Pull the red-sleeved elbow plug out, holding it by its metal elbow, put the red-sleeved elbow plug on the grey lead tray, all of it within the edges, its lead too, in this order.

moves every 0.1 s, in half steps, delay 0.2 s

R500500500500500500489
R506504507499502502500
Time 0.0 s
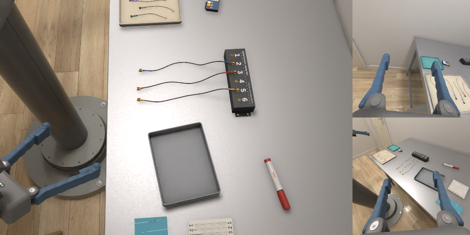C564 R448659311558545568578493438124e354687292 L478676549593536491493492401124e344677524

R518508515499504504478
R537518533497510507500
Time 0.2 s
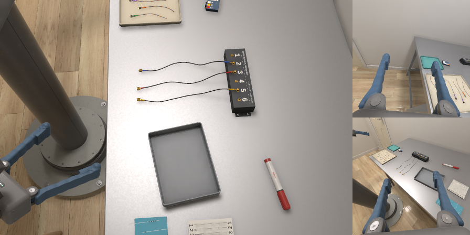C564 R448660311558545568578493438124e354687292 L478676549593536491493492401124e344677524

R554526548493516512476
R570532565492522516500e548516508
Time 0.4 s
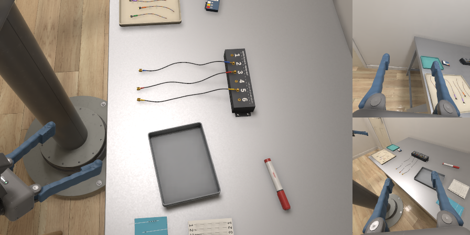C564 R450660313558546567578494437104e354687292 L478676549593536491493492401124e344677524

R581534573491524518489e562514504
R588536578493526519500e574512502
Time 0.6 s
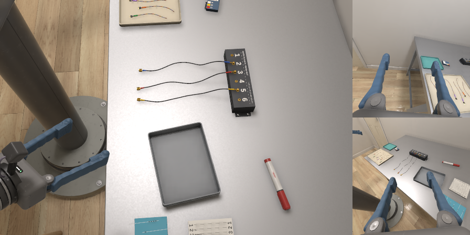C564 R457664319560551562573496432091e359689292 L478676549593536491493492401124e344677524

R589536581493526519489e584504498
R589534581491526518500e593498497
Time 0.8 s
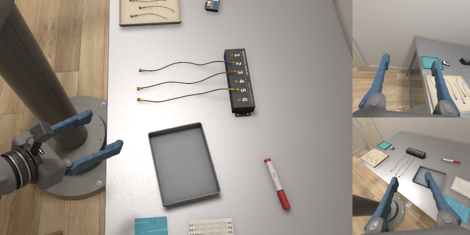C564 R465667326561556556568499427080e366690292 L478676549593536491493492401124e344677524

R589532581491526518489e605492499
R589532581491526518500e612478493
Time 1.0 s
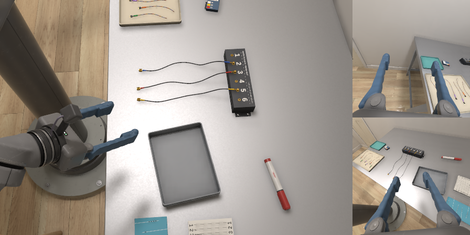C564 R473670333561561550562501422069e374690292 L478676549593536491493492401124e344677524

R589532581492524516489e614460481
R589532581492524516500e619444479
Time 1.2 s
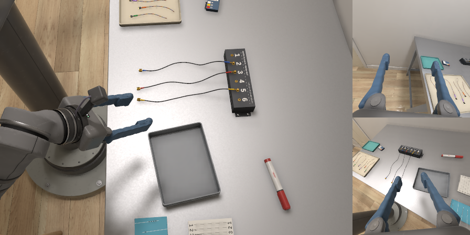C564 R481673340561566543556502417058e384688291 L478676549593536491493492401124e344677524

R589534581492524516489e626436488
R587536580494524517500e632432501
